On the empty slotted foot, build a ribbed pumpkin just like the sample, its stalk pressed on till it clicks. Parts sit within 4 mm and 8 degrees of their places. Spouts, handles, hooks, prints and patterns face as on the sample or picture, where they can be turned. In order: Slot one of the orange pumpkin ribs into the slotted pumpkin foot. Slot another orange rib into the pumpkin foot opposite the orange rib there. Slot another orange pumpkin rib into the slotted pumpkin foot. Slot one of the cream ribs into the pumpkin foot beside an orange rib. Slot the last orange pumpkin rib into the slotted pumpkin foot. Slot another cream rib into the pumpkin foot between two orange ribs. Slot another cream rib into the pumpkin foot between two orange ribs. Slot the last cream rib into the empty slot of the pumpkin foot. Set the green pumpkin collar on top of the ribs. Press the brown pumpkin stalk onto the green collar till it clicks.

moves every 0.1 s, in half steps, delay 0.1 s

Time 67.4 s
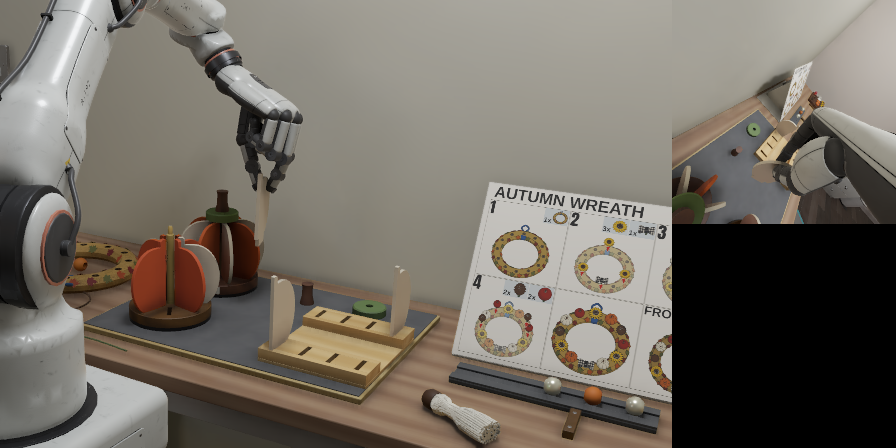C516 R474574593497599485597500477000t522554676i524576678m509564589r486561580l469559572e432495503

R398490523507486503500
R398508517504484502500
R405526511500484500500
R419552502497482497500
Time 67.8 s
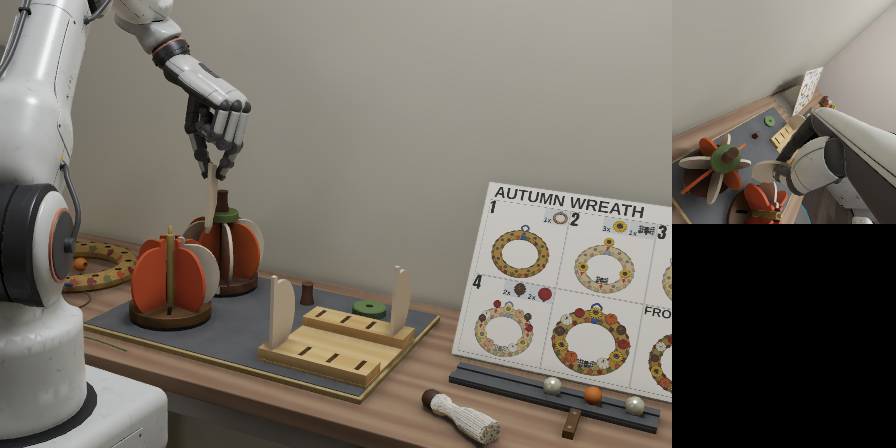C516 R451573598497599489599502488000t522554676i524576678m509564589r486561580l469559572e423493501

R434572493493480491500
R457580485491482490500
R475576481491486490500
R490556481492492493500
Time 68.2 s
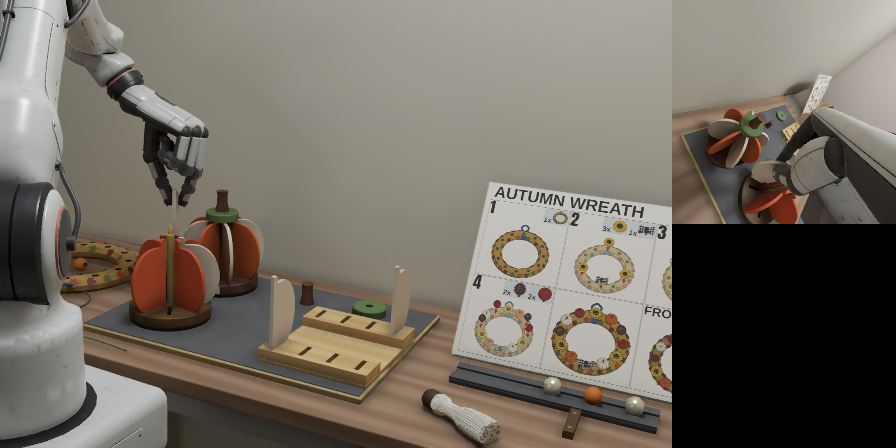C516 R437587597505599484600495502000t522554676i524576678m509564589r486561580l469559572e416496503

R498536484495496496500
R502516490498498499500
hold
hold
